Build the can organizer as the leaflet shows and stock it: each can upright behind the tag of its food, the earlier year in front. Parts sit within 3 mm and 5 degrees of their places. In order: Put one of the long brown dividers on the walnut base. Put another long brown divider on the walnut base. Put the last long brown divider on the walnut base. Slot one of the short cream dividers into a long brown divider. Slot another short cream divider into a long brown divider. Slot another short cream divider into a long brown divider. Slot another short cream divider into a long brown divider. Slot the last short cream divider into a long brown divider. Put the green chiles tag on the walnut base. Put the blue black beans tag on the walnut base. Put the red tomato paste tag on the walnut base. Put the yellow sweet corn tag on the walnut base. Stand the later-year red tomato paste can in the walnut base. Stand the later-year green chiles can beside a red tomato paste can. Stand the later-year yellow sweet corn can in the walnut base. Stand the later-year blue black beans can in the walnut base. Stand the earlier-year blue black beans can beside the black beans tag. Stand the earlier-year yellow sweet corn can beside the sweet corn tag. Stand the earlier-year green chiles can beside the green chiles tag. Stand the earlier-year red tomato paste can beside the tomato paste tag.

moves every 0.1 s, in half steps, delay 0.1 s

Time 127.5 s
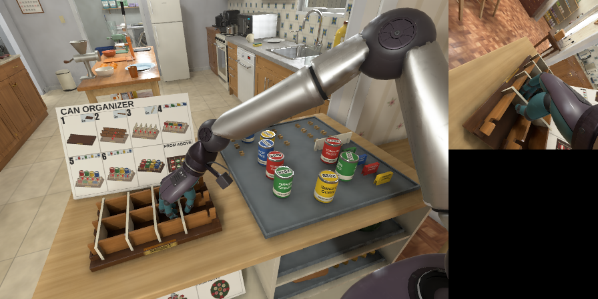C534 R465621347495599513412502452021t515529625i522567627m504562625r488560621l472564609e564522340

Rl502509499
Ri500498499
R503488497l502505500
R503468497l501502500
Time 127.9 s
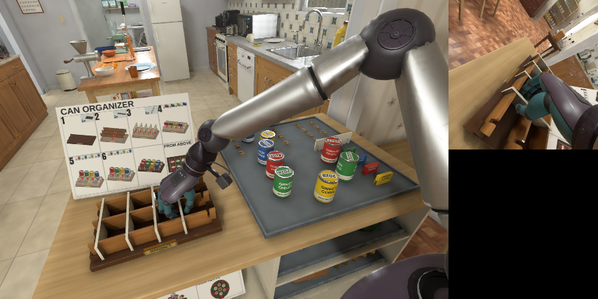C534 R465621346495599513412502452018t515530624i521563625m504563626r487564621l474572608e564522340

R509442501t500499500i500502500m500502500r500501500l500500501
R518416511l499497501
R545408527500506500500l499496501
R578414550500514500500t500499500l499495500
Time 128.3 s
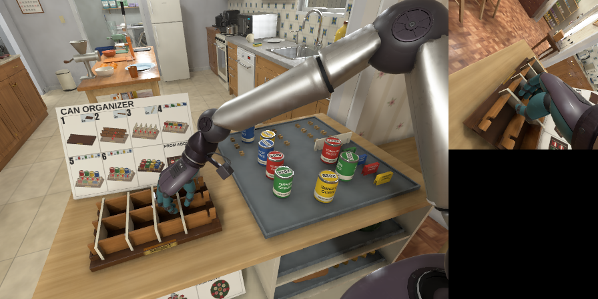C534 R467611348495599513412502453021t515529624i521565625m504565626r487565621l473570609e568518336

R610436569500528500500l499497500
R631462582500540500500
R642482589500550500500
R645494593502556499500e573458440
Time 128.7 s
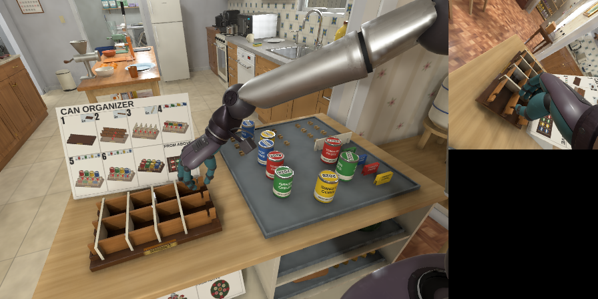C534 R485603359497599514405501469021t515529624i521565625m504565626r487565621l472567609e582510330

R647498592502558499500
R647498592502560499500
R648498594502560499500
R648498594502560499500
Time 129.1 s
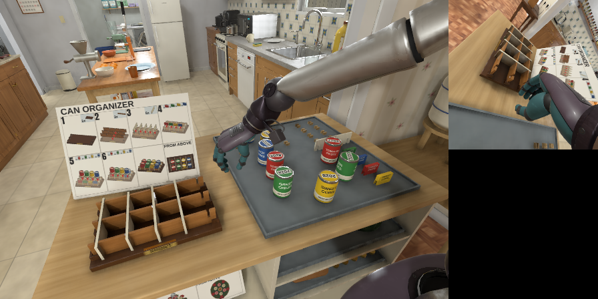C534 R507603374501599515400501499021t515529624i521565625m504565626r487565621l472567609e591505321

R648498594502560499500
R648498594502560499500
R648498594502560499500
R648500594502560499500
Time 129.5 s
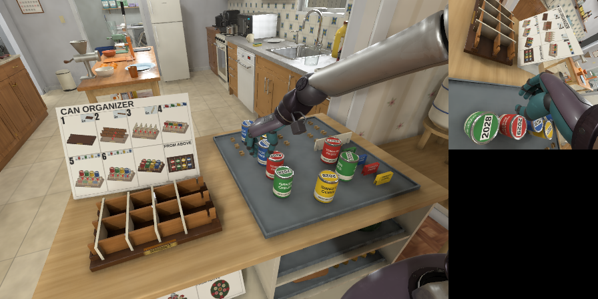C534 R529603389506599514405501531021t515529624i521565625m504565626r487565621l472567609e596503315

R647500592502560499500
R648500594502560499500
R648498594504560499500
R646498594502560499500
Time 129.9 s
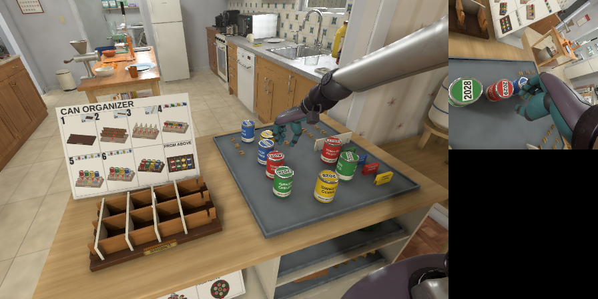C534 R552603403510599512419501559021t515529624i521565625m504565626r487565621l472567609e598503314

R645498593502560499500
R643498593502558499500
R637498587504554499500
R629500581504548499500
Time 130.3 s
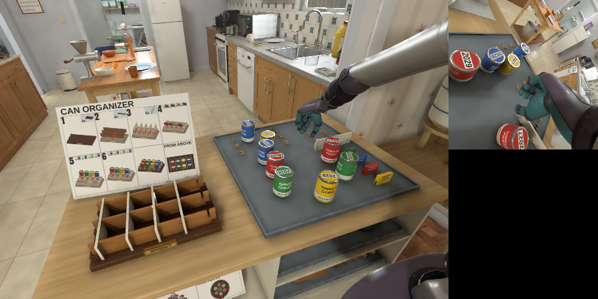C534 R573603418513599509441501581021t515529624i521565625m504565626r487565621l472567609e598504318

R612502570502538499500
R596506560502526499500
R577512546
R555520532
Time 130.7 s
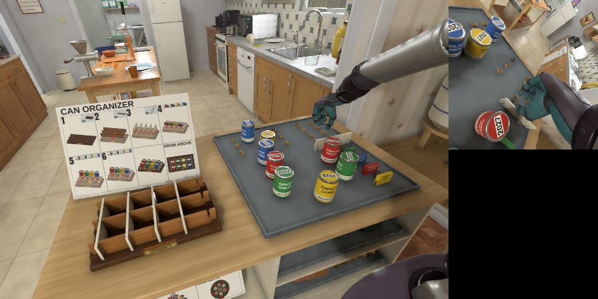C534 R589604428515599507456500590021t515529624i521565625m504565626r487565621l472567609e599508324

R534520520
hold
hold
R502502499
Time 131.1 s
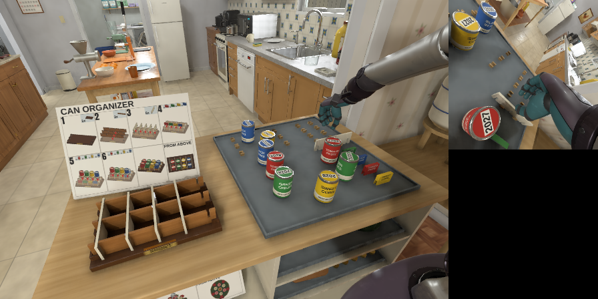C534 R593606431515599508456500590021t515529624i521565625m504565626r487565621l472567609e601510327

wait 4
R499498496
hold
hold
hold
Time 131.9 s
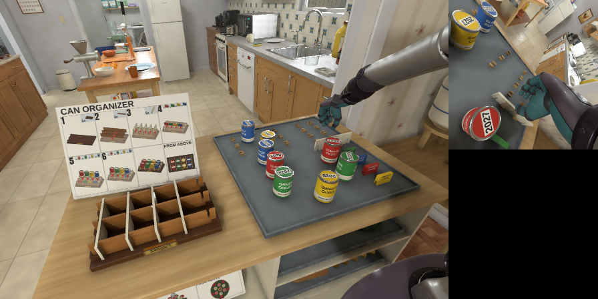C534 R593606430515599508456500590021t515529624i521565625m504565626r487565621l472567609e601509327

R499516498
R499532498
R499554498
R499564498
R501566497
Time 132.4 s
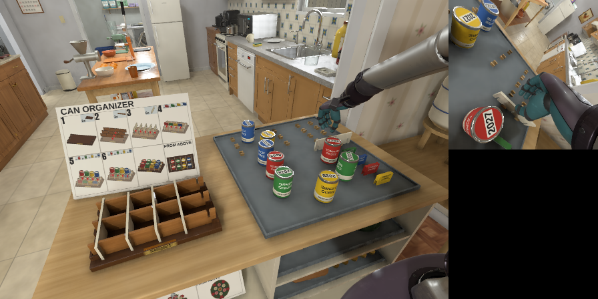C534 R593611430515599508456500590021t515529624i521565625m504565626r487565621l472567609e603512330

R501560497
R501548497
R499536498
R499524498
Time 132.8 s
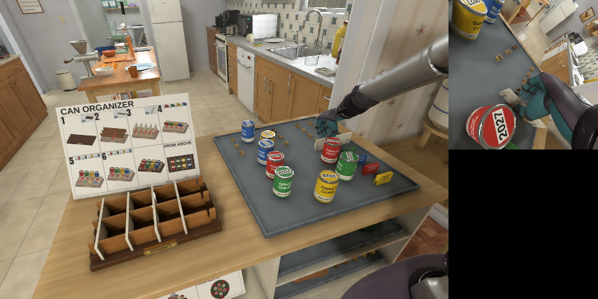C534 R593621430515599508456500590021t515529624i521565625m504565626r487565621l472567609e605515334

hold
hold
Rt500505500i500496500m500494500r500495500l500495500
hold
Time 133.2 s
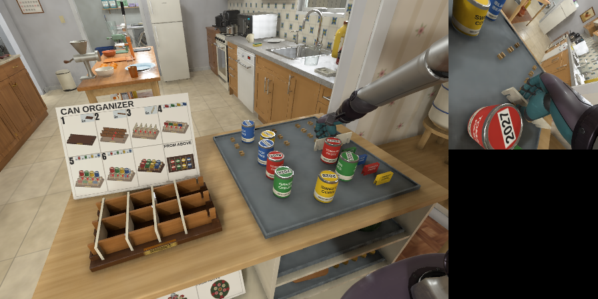C534 R593623431515599508456500590021t515529624i521565625m504565626r487565621l472567609e605515335

Rt500505500i500496500m500494500r500495500l500495500
Rt500505500i500496500m500494499r500495500l500495500
Rt500505500i500496500m500494500r500495500l500495500
Rt500505500i500495500m500494500r500495500l500495500
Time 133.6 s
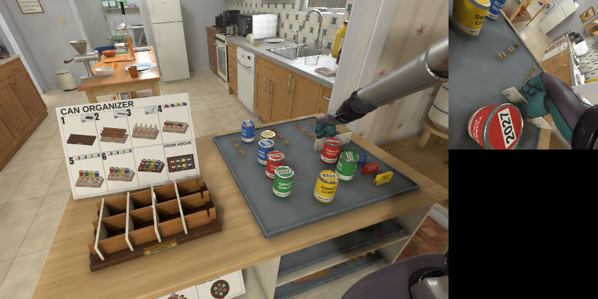C534 R593623431515599508456500590008t515535625i521560625m504557625r487558622l472560609e605515335

Rt500505500i500495500m500495500r500495500l501495500
Rt500500499i500495500m500499499r500495500l501495500
Rt500504499i500499500m501498499r500495500l500495500
Rt500509497i500498499m501497499r500496500
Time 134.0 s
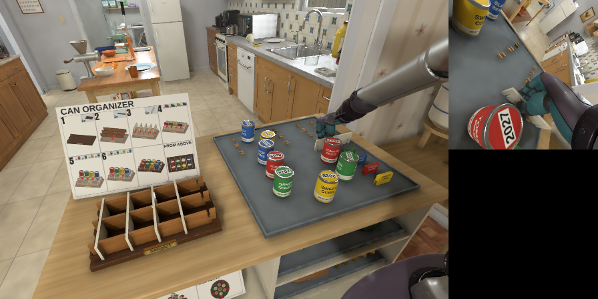C534 R593623431515599508456500590003t515536625i521556626m503553626r487552622l473554609e605515335

Rt501514496i499496498m501496499l500498500
Rt501514495m500496498
R501496497i499494498m500495498r501497499l500499500
R501484497
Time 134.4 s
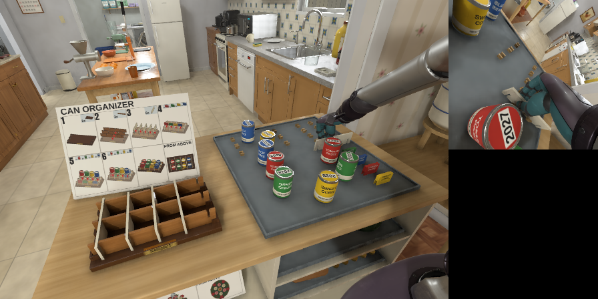C534 R593623431515599508456500590001t516538625i521556626m504553626r487550622l472551609e605515335

R501468497
R499448498
R499432498
R499426498
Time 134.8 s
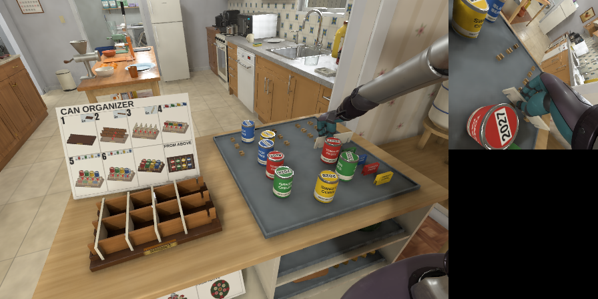C534 R593618431515599508456500590001t516538624i520556626m504553626r488549622l472550609e604513332

R499430498
R501450497
R501470497
hold
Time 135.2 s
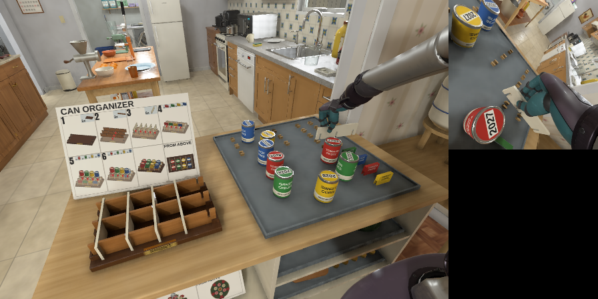C534 R593609430515599508456500590001t516538624i520556626m504553626r488549622l472550609e602510328

hold
hold
hold
R489476491t499512496i500493497
R474456479
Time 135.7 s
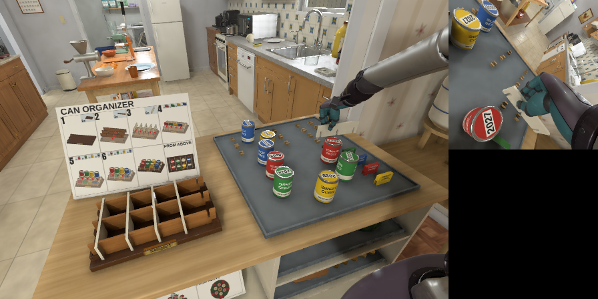C534 R593608430515599508456500590001t516538624i520556626m504553626r488549622l472550609e602510328

R447436461500496500500
R421432442500490500500
R402442428500476500500
R390458419500460500500
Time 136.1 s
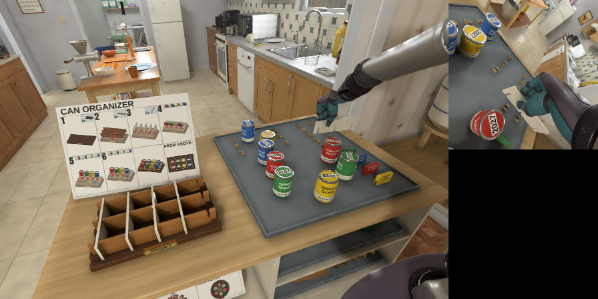C534 R585599425515599508454500589001t516538624i521556625m504552626r488549622l472550609e597504319

R387474416500448500500
R389486415500442500500
R389494415500440500500
R389496415500440500500e504490475
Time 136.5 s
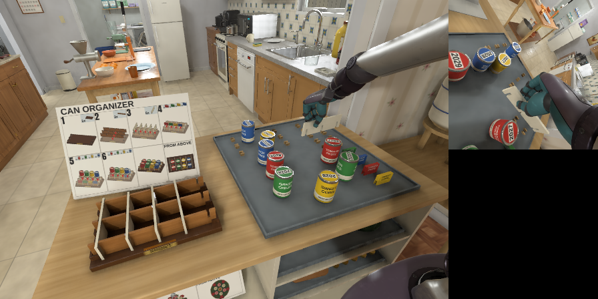C534 R568595413513598512433500574001t516538624i521556625m504552626r488549622l472550609e598502311

R388498418500440500500e502494480
R388498418503438501500e500496487
R390500417501438502500e503498495
R390498417501438502500
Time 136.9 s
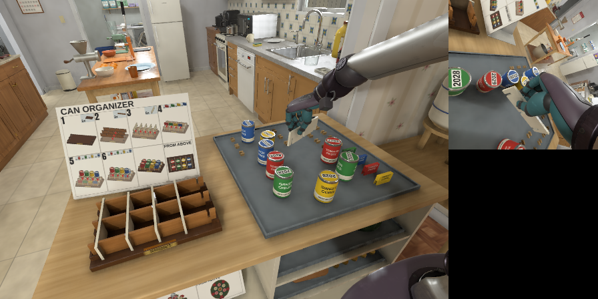C534 R550595400509598516413500549001t516538624i521556625m504552626r488549622l472550609e598501309

R390498417501440502500
R390498417501440502500
R390498417501440502500
R390498417500440500500
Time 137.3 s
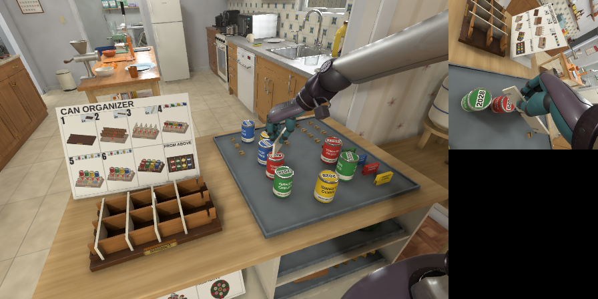C534 R533595388503598518402499519001t516538624i521556625m504552626r488549622l472550609e598501310

R390498417500438500500
R390498417500438500500
R390498417501438502500
R390498419501440502500
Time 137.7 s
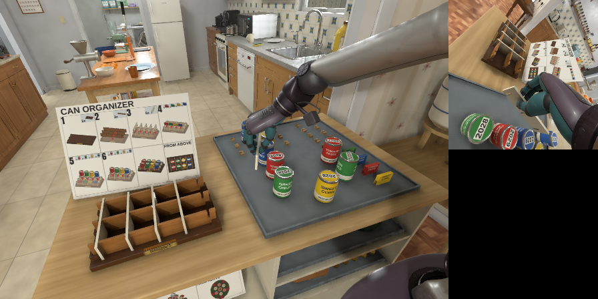C534 R516595376497598518401499487001t516538624i521556625m504552626r488549622l472550609e596503316

R390500417501440502500
R390504417501442502500
R392512418501450502500
R398522423501462502500
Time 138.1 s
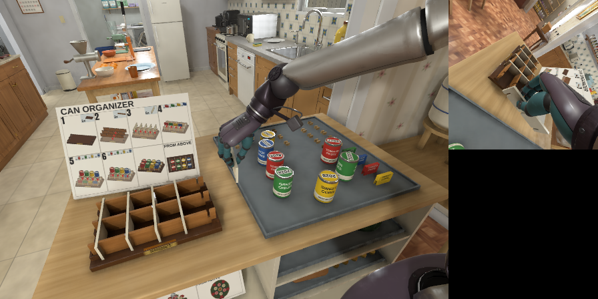C534 R498595363491598517410499457001t516538624i521556625m504552626r488549622l472550609e590507325

R413536434501476502500
R432546447
R454550465t498511497r500498499
R473546477
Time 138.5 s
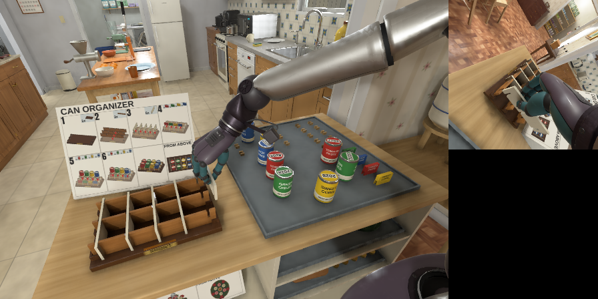C534 R485601354488598516417499445001t516538624i521556625m504552626r488549622l472550609e583511331

R487532487500500500500
hold
hold
hold
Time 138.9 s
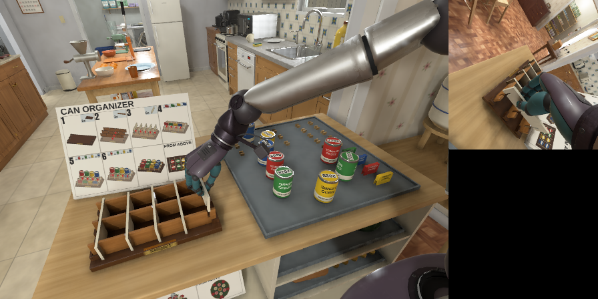C534 R482606352488598515417499445001t515538625i521556625m504552626r487549622l472550609e581512333

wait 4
R504498499
hold
hold
R504498499502500499500
R502498499503502497500
R501500497505502496500
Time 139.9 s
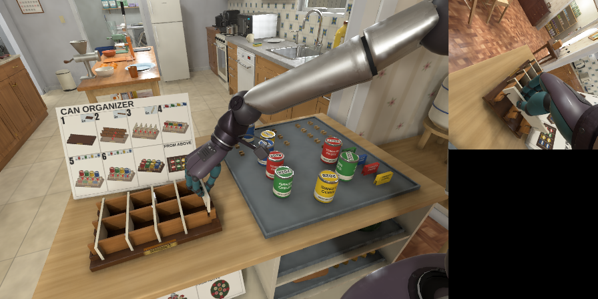C534 R482606352489598516417500445001t515538625i521556625m504552626r487549622l472550609e581512332

R501500497506504494500
R501500497506504494500
R501500497
R501500497503502497500
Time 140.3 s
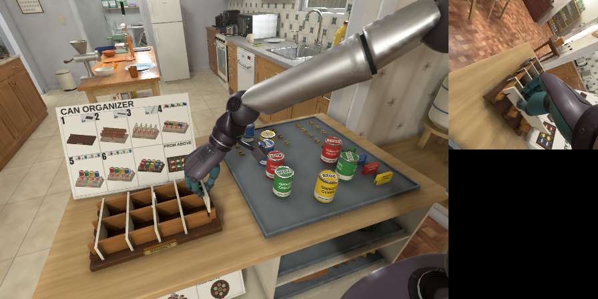C534 R482607352492598519416504447001t515538625i521556625m504552626r487549622l472550609e579511330

R501504497
R502510499
R502516499
R502522499
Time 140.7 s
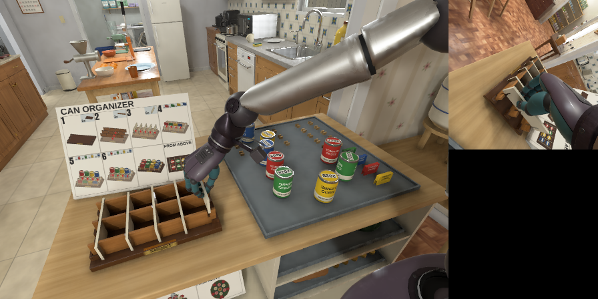C534 R482608352493598520415505447001t515538625i521556625m504552626r487549622l472550609e578511331

R502526499
R503526497
R504524499
hold
